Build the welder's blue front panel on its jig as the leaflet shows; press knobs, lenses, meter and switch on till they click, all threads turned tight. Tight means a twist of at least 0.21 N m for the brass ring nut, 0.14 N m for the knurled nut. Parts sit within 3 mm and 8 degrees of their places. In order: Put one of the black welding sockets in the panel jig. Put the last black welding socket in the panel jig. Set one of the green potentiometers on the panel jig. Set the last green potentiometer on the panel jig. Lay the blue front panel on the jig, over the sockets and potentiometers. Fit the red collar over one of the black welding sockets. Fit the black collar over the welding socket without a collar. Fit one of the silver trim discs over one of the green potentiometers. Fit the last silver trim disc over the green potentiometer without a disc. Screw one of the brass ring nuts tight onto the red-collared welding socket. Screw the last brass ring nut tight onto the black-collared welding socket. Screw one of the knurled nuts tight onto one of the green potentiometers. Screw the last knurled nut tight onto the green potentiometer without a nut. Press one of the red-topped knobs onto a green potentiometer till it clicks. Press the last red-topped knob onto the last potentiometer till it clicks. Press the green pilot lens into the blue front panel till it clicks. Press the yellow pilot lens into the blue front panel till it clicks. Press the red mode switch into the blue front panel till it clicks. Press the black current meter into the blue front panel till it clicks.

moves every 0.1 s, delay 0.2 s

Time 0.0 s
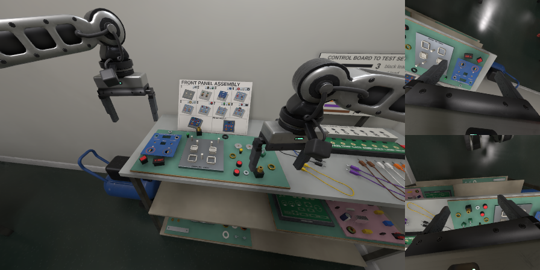C537 R549571311500600500400500496110e615527283 L452554343500600500400500496110e405510289

hold
R500496500
R500489500
R500483500
R500480500
R500482500
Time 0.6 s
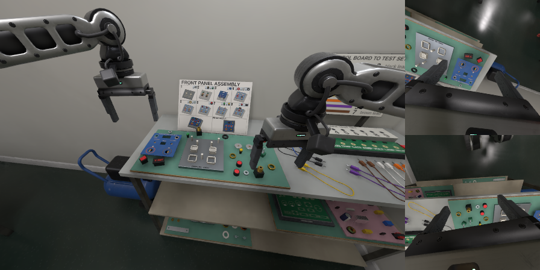C537 R549569311500600500400500496110e615526283 L452554343500600500400500496110e405510289

R500488500
R500494500
hold
hold
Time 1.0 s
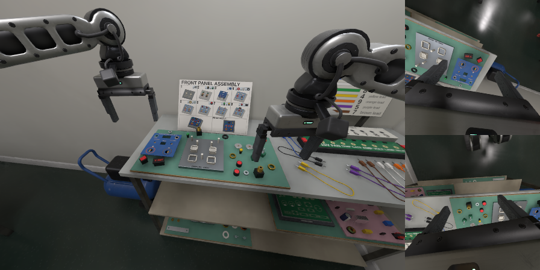C537 R549562311500600500400500496110e614523283 L452554343500600500400500496110e405510289

R500500500
B505500497
B517500489
B532499479
B546499470
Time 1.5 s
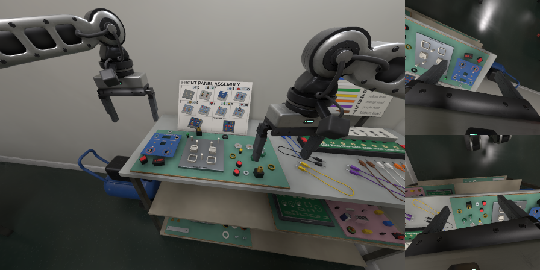C537 R549562311500600500400500496110e614523283 L452554343500600500400500496110e405510290

B554498465
L501501501 B557498463
B553498466
B544499471
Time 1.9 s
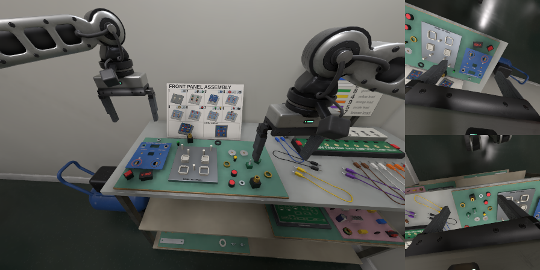C537 R549562311500600500400500496110e614523283 L452554343500600500400500496110e405510289

B530500480
B514500490
L499498497
hold
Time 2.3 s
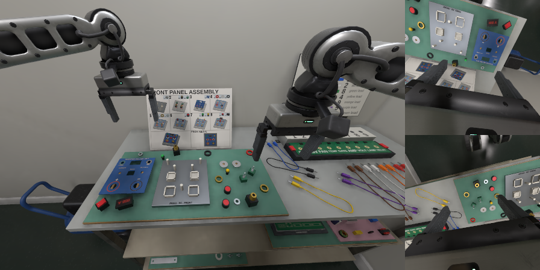C537 R549562310500600500400500496110e614523282 L452554343500600500400500496110e405510288

hold
hold
hold
L500500500
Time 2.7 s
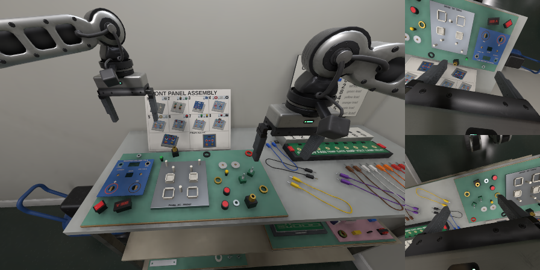C537 R549562311500600500400500496110e614523283 L452554343500600500400500496110e405510289

hold
hold
R500501500 L500501500
R500506500e500506500 L500506500e500506500
R500514500e500514500 L500513500e500514500
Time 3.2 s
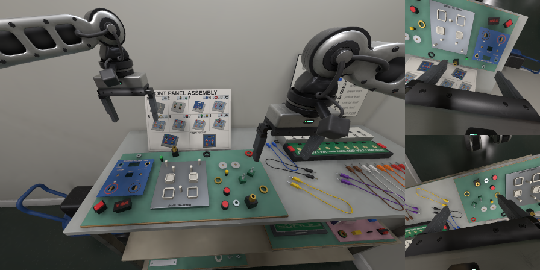C537 R549562311500600500400500496110e614523283 L452554343500600500400500496110e405510289

R500521500e500520500 L500521500e500520500
R500525500e501523500 L500525500e499523500
R500525500e501523500 L500525500e499523500
R500522500e500521500 L500522500e500521500
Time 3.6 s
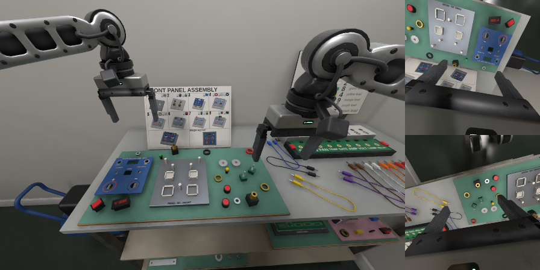C537 R549562311500600500400500496110e614523283 L452555343500600500400500496110e405510289

R500521500e500521500 L500521500e500521500
R500520500e500521500 L500520500e500521500
R500521500e500521500 L500521500e500521500
R500521500e500521500 L500521500e500521500
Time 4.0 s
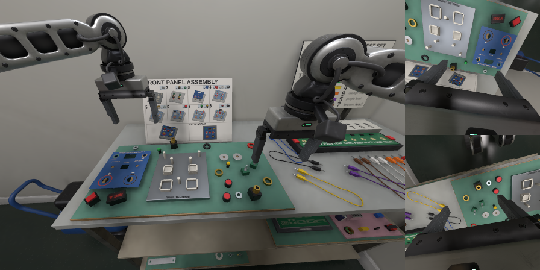C537 R549563311500600500400500496110e614525283 L452556343500600500400500496110e405512289

R500520500e500520500 L500521500e500520500
R500516500e500518500 L500517500e501518500
R500510500e499514500 L500510500e501514499
hold
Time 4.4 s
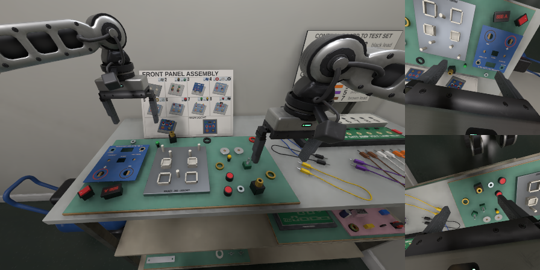C537 R549564311500600500400500496110e614525283 L452556343500600500400500496110e405512289

L500499500
hold
hold
hold
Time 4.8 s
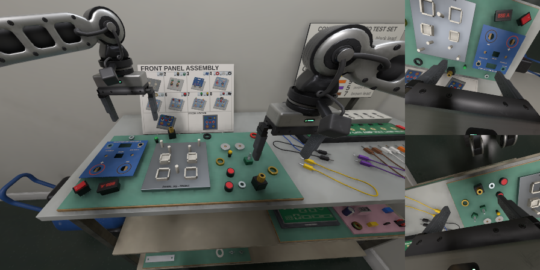C537 R549561310500600500400500496110e614523283 L452554343500600500400500496110e405509289

R498506500500497500486 L504505506500498500493
R495514500500494500460 L509510513500496500477
R492523500500492500500 L515516522500494500500
R490527500500490500483 L518521528500492500483
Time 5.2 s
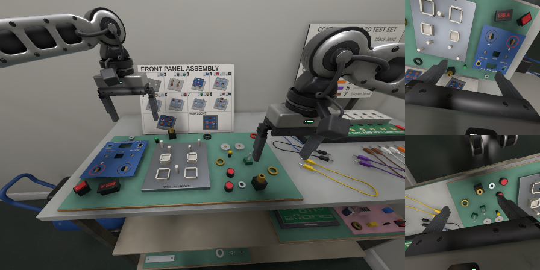C537 R549562311500600500400500494096e614523283 L452554344500600500400500495105e406510289

R491526500500490500500 L521525532500491500500
R493522500500491500494 L522526533500491500486
R495516500500494500500 L521526531501491500500
R497510500500496500500 L519525528501492500492
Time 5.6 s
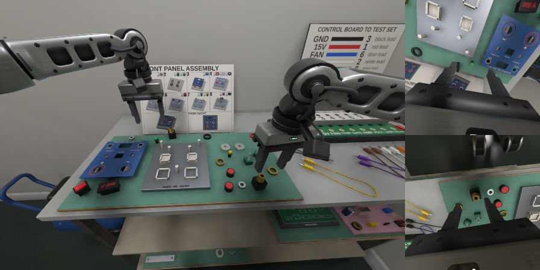C537 R545573311500600500402500481053e612527286 L460563355500600499401500484070e417514297

R498505500 L515523523501493500500
L511520518500495500500
L507514511501497500500
L504510506
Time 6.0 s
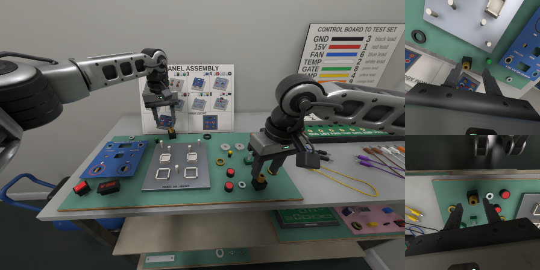C537 R544577311500600500403500475047e612530287 L467572365500600499404500474048e432520304

hold
hold
L500500500
hold
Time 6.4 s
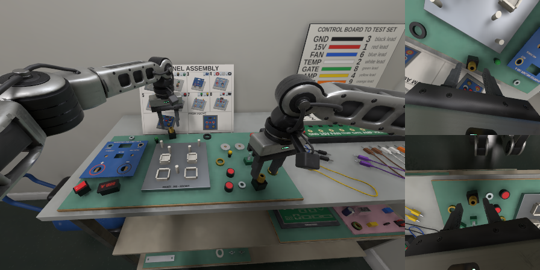C537 R544578311500600500403500475047e612530287 L470578370500600500405500470048e437524305

R500501500
R500507499500501500500
R499514499
R499518500500501500500
R499519500500501500500
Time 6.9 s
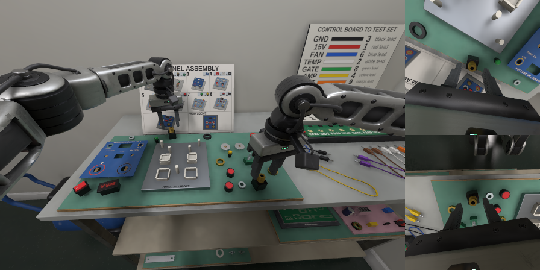C537 R544579310500600500403500475047e612530287 L470578370500600500405500470048e437524305

R500515500
R500510500
hold
hold
